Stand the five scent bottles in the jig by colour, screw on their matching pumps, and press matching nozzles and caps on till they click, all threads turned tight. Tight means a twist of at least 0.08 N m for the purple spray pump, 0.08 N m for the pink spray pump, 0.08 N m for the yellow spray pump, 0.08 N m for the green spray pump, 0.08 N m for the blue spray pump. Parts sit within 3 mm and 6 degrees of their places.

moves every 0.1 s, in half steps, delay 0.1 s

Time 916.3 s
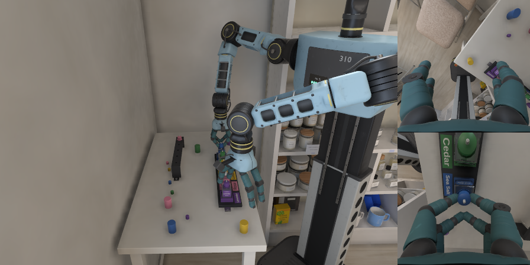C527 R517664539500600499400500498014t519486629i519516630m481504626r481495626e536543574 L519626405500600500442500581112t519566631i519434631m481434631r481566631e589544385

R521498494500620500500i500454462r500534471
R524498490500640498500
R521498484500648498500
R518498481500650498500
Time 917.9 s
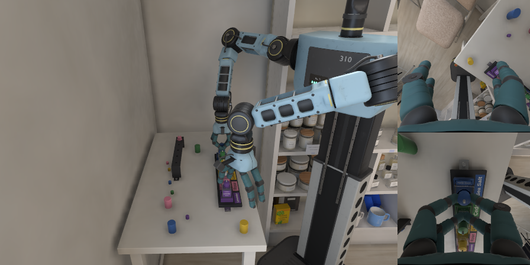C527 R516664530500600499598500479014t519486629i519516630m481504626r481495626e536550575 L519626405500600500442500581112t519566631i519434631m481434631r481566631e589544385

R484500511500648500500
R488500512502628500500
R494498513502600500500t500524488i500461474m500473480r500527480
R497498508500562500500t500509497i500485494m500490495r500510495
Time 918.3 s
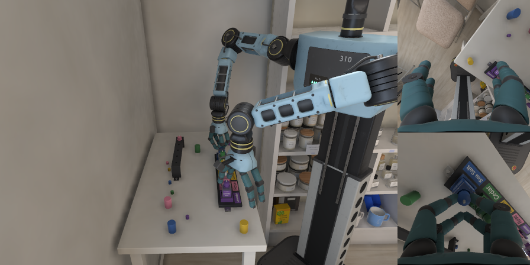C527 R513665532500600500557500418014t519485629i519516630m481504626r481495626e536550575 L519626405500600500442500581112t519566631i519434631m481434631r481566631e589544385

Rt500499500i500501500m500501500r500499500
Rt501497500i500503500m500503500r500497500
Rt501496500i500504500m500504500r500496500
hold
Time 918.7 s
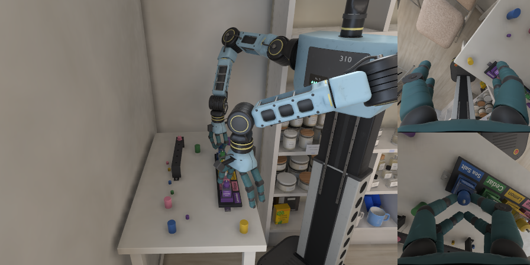C527 R513665533500600499545499411021t519482630i519519631m481508627r481492627e537550575 L519626405500600500442500581112t519566631i519434631m481434631r481566631e589544385

hold
Rm500508502r500492502
Rt500499501i500501500m500510503r500490503
Rt500498501i500502500m500510503r500490503
Rm500507503r500493503
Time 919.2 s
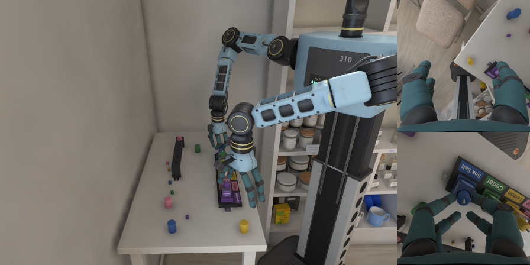C527 R513665533500600499545499411025t519480630i519521631m481514628r481485628e537550575 L519626405500600500442500581112t519566631i519434631m481434631r481566631e589544385

hold
Rm500503501
Rt499499500r500499500
hold
R504490501t499498501
R504474501t500499501e511488506
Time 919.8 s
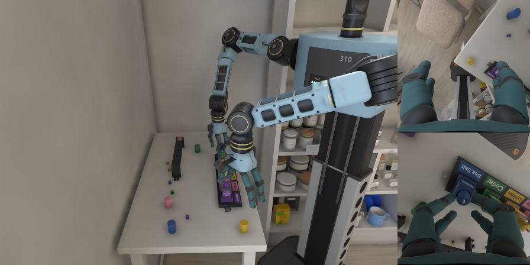C527 R513665533500600499545499411028t518478631i519523631m481522631r481478631e537550575 L519626405500600500442500581112t519566631i519434631m481434631r481566631e589544385

R497456504500498500500e519478509
R484444509500490500500t501501500
R461446523500476500500t500499499i500502500m500502499r500497500
R432458539500456500500m500502500
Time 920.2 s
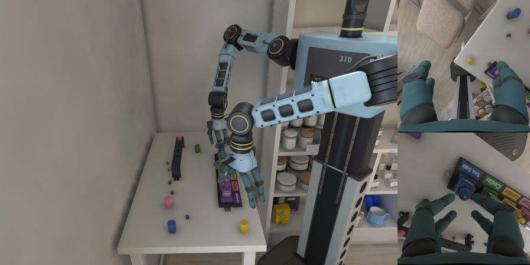C527 R512659533500600499546499411029t518477632i519523631m481522631r481478631e539546576 L519626405500600500442500581112t519566631i519434631m481434631r481566631e589544385

R409472553500438500500
R396482558500424500500t500499500
R392488560500414502500
R392492560500410502500
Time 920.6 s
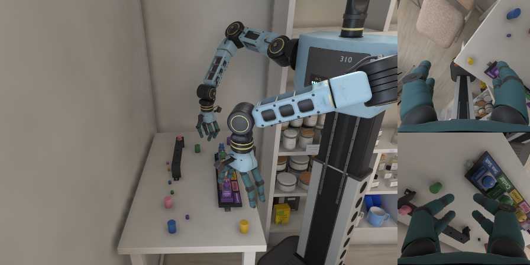C527 R496653542501600499575499434032t518476631i519524631m481524631r481476631e539546576 L519626405500600500442500581112t519566631i519434631m481434631r481566631e589544385

R394496560502408502500
R393502562502410502500
R398510559501416504500
R407518554499428504500
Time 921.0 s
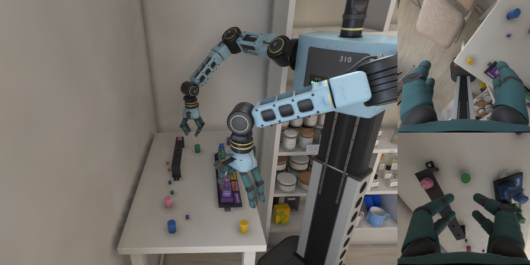C527 R478653552501600499598499479032t518476631i519524631m481524631r481475631e534553573 L519626405500600500441500581112t519566631i519434631m481434631r481566631e589544385

R425526541502446502500
R452532530502462502500
R475528516502478502500
R493516507502488502500
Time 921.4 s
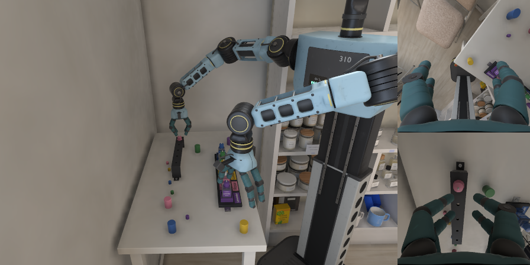C527 R466657558501600499600499508032t518476631i519524631m481524631r481475631e530561569 L519626405500600500442500581112t519566631i519434631m481434631r481566631e589544385

R500506502
hold
hold
hold
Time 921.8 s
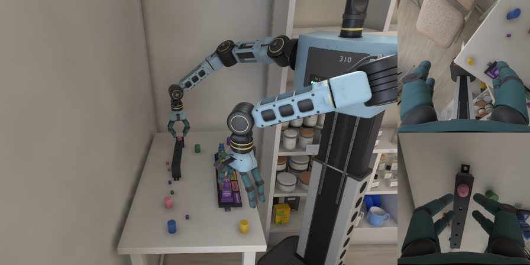C527 R465659559500600499599500513032t518476631i519524631m481524631r481475631e529563568 L519626405500600500441500581112t519566631i519434631m481434631r481566631e589544385

R502514498502500502500
R502530500t500504500i500496500m500495500r500505500
R502542500
R502540500502500500500t500510500i500491500m500495500r500510500
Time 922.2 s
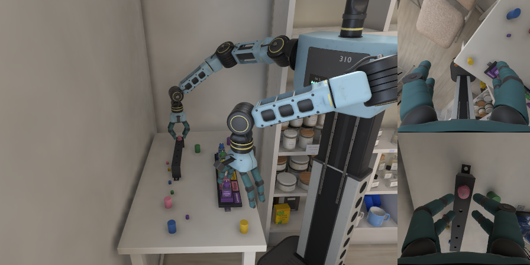C527 R464663559500600500599500513027t518478631i519522631m481521631r481478631e528565567 L519626405500600500442500581112t519566631i519434631m481434631r481566631e589544385

R502528498t500504500i500496500m500495500r500504500
Rt500505500i500496500m500495500r500505500
Rt500501499m500497499r500502499
Rt500506498i500492497m500492497r500508497
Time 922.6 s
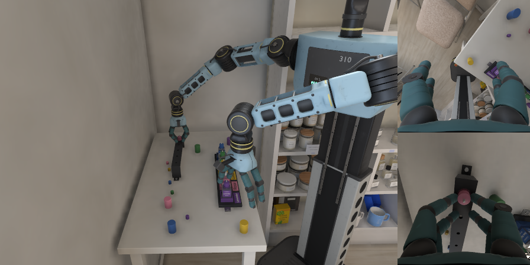C527 R464667559500600500599500513019t518483631i519519631m481516631r481484631e528568565 L519626405500600500442500581112t519566631i519434631m481434631r481566631e589544385

Rt500509497i500485495m500487495r500513495
R504496501t500510497i500484494m500487495r500513495
R504478501t500510496i500484494r500510496
R504454499i500484494
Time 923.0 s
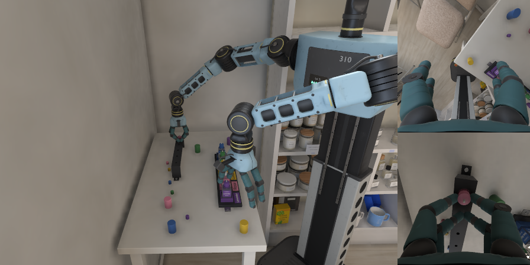C527 R464666559500600500599500513016t518485630i519517630m481507627r481494627e528567566 L519626405500600500442500581112t519566631i519434631m481434631r481566631e589544385

R504430499
R505412497500496500500
R505398497500480500500
R507388493500460500500
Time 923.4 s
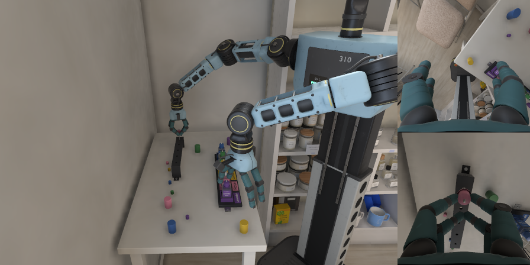C527 R464656559499600501599501514016t518485630i519517630m481507627r481494627e530562569 L519626405500600500442500581112t519566631i519434631m481434631r481566631e589544385

R513382484500434500500
R521384471500414500500
R531396455500402498500
R539412442500396498500
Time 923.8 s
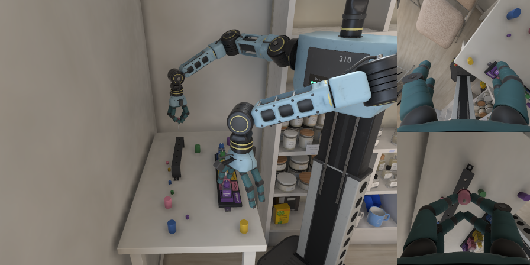C527 R466637556499600501587501549016t518485630i519517630m481507627r481494627e535552573 L519626405500600500442500581112t519566631i519434631m481434631r481566631e589544385

R545434433500394498500e524480514
R548454425498394498500
R550472424498396498500
R551484422500396498500
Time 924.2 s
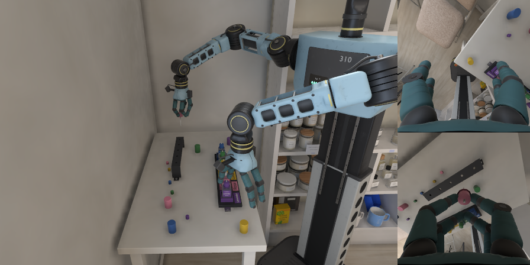C527 R474626544499600501538500593016t518485630i519517630m481507627r481494627e540546577 L519626405500600500442500581112t519566631i519434631m481434631r481566631e589544385

R551494422500396498500
R550500424500394498500
R550506426498396498500
R548510425498396498500
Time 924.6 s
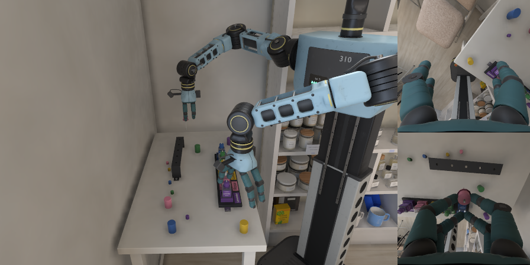C527 R481625533499600501486499599016t518485630i519517630m481507627r481494627e540545577 L519626405500600500442500581112t519566631i519434631m481434631r481566631e589544385

R548514425498396498500
R548516427500396500500
R548518427500396500500
R548520427500398500500
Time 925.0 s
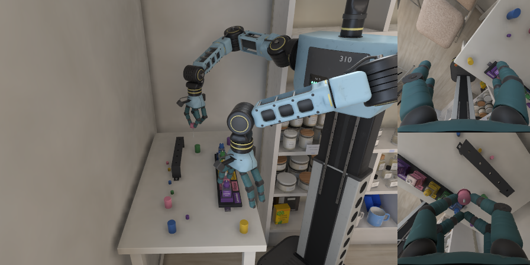C527 R489628521499600501432499574016t518485630i519517630m481507627r481494627e537548575 L519626405500600500442500581112t519566631i519434631m481434631r481566631e589544385

R550522426500398498500
R550526426500398498500
R550528424500396498500
R551532422498396500500
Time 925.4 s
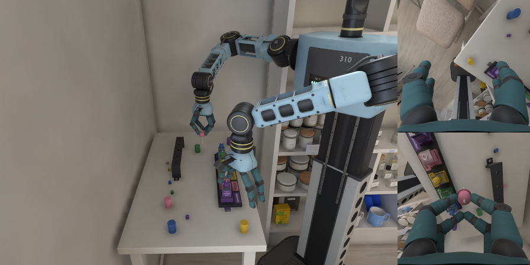C527 R496632509499600501403499523016t518485630i519517630m481507627r481494627e533553572 L519626405500600500442500581112t519566631i519434631m481434631r481566631e589544385

R554534416498396500500
R556538413500398500500
R559542411500402500500e461566444
R558546413500412500500
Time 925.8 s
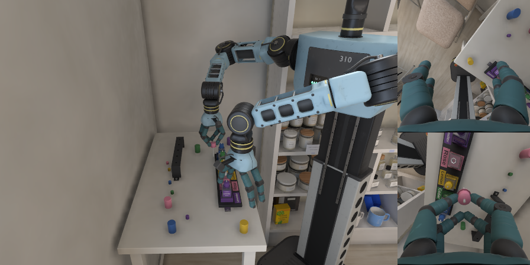C527 R506639493499600501409500458016t518485630i519517630m481507627r481494627e526565564 L519626405500600500442500581112t519566631i519434631m481434631r481566631e589544385

R548542427500430500500
R536536448500450500500
R521522471500472500500
R512510488498488500500
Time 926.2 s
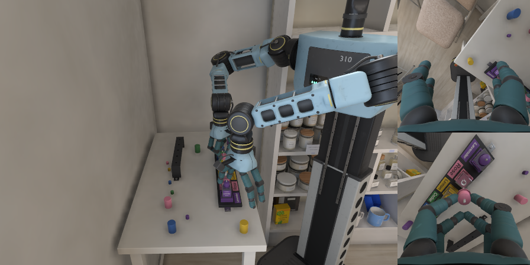C527 R512646483499600501429500430016t518485630i519517630m481507627r481494627e522573556 L519626405500600500441500581112t519566631i519434631m481434631r481566631e589544385

hold
hold
R502498498t500509497i500483493
R502498498
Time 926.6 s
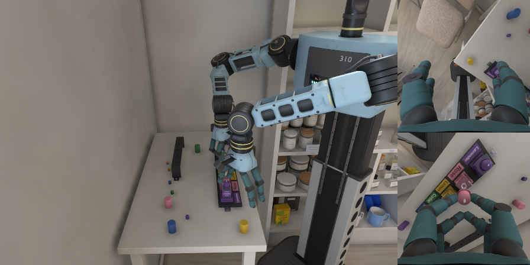C527 R513646483499600500430500429016t518485630i519517630m481507627r481494627e522573556 L519626406500600500442500581112t519566631i519434631m481434631r481566631e589544385

R502502498
R502506500498500500500
R504520501
R504540501
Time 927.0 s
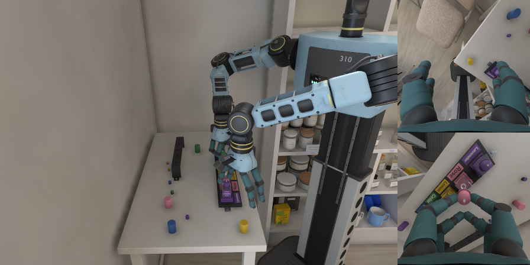C527 R513647482500600500430500429016t518485630i519517630m481507627r481494627e522573556 L519626405500600500442500581112t519566631i519434631m481434631r481566631e589544385

R504560501
R504576501
R504574501
R504558499
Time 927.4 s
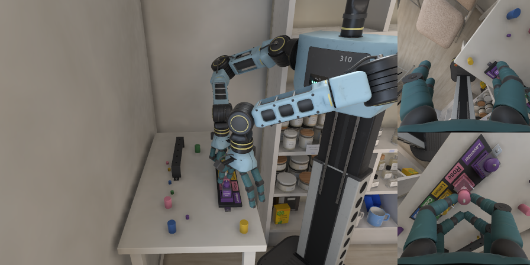C527 R513659483500600500430500429016t518485630i519517630m481507627r481494627e523578554 L519626405500600500442500581112t519566631i519434631m481434631r481566631e589544385

R504536501
hold
hold
hold
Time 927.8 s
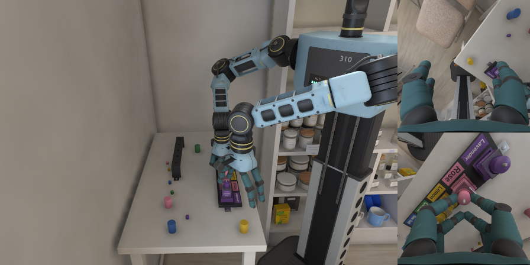C527 R513663483500600499430499429016t518485630i519517630m481507627r481494627e523580553 L519626405500600500442500581112t519566631i519434631m481434631r481566631e589544385

hold
R506502501500524500500t500510497i500482493m500494497r500506497
R509502504500552502500
R515500505500592502500
R521500506502622502500
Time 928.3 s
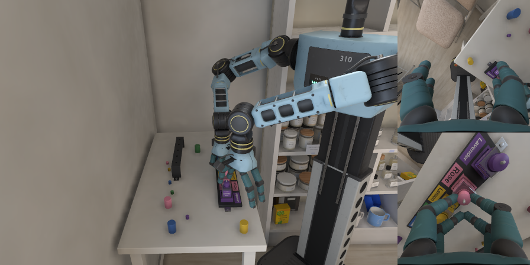C527 R513663483500600499422499437016t518484631i519517630m481507627r481494627e523580554 L519626405500600500442500581112t519566631i519434631m481434631r481566631e589544385

R524500502502642500500
R525502498500650500500
R525502494500652500500
R524502488500652500500t501511496m500493497r500507497
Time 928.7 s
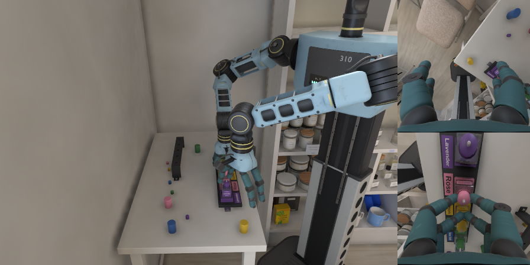C527 R516663484499600500400499505016t518484631i519516630m481506627r481494627e525581555 L519626405500600500442500581112t519566631i519434631m481434631r481566631e589544385

R521502485502652500500
R518500481502654500500
R512500478502654500500
R508502477502654500500
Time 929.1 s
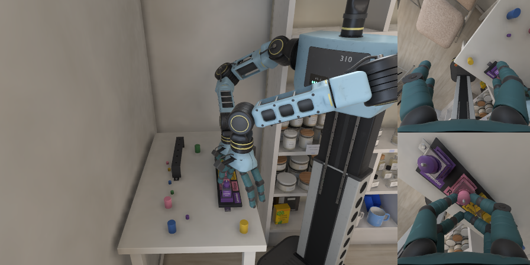C527 R520663481500600501448499585016t519484631i519516630m481506627r481494627e527587553 L519626405500600500442500581112t519566631i519434631m481434631r481566631e589544385

R502502476500652500500
R498502477500652500500
R494502479502652500500
R489502480502654500500
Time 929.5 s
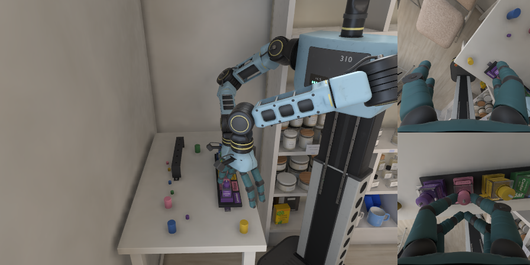C527 R520663478500600501521499598016t519485631i519517630m481506627r481494627e529591551 L519626405500600500442500581112t519566631i519434631m481434631r481566631e589544385

R485502483502654500500
R482502489500654500500
R481500494500652500500
R480502498500648500500
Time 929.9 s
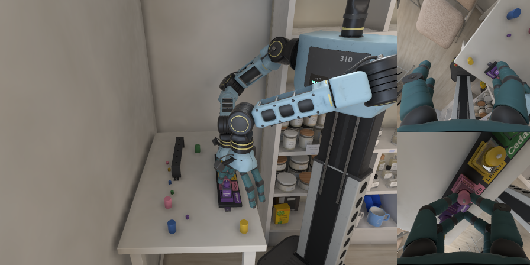C527 R518663475501600501588498547016t519485631i519517630m481506627r481494627e532596549 L519626405500600500442500581112t519566631i519434631m481434631r481566631e589544385

R484502501502630500500
R487502504502602500500t500508498i500486495m500495498r500505498
R493500503502564500500t500503499i500495498m500498499r500502499
Rt500499500i500501500m500501500r500499500
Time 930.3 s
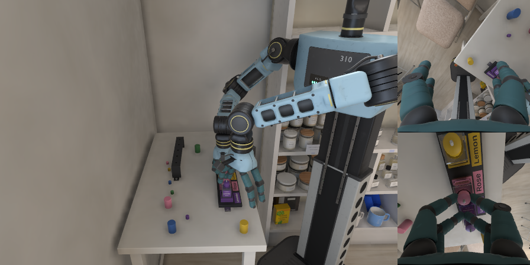C527 R514664475502600500595498469016t519484631i519517630m481507628r481494627e536601548 L519626405500600500442500581112t519566631i519434631m481434631r481566631e589544385

R500500500500512502500t500497500i500503500m500503500r500497500
Rt500495500i500505500m500505500r500495500
Rt500494500i500506500m500510502r500489502
Rt500496500i500504500m500511502r500488502
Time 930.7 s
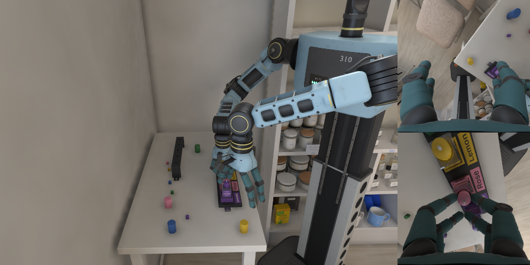C527 R514664475501600500592499460024t519480631i519521631m481510628r481490628e536601548 L519626405500600500442500581112t519566631i519434631m481434631r481566631e589544385

Ri500501500m500509502r500490502
R504498499500496500500m500506502r500494502
R506498499500478500500m500504501r500496501
R511498498500450500500r500498501
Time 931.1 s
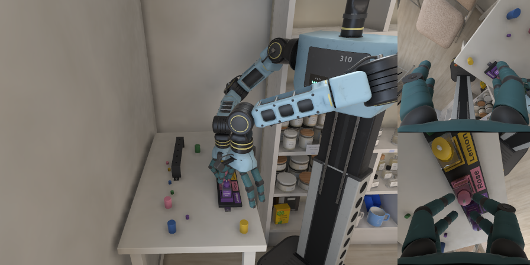C527 R514664475501600500592499461030t519477631i519523631m481520630r481480630e536601548 L519626405500600500442500581112t519566631i519434631m481434631r481566631e589544385

R515498497500414500500
R521498498500384500500
R522498502500366500500
R524498504498358500500r500499500
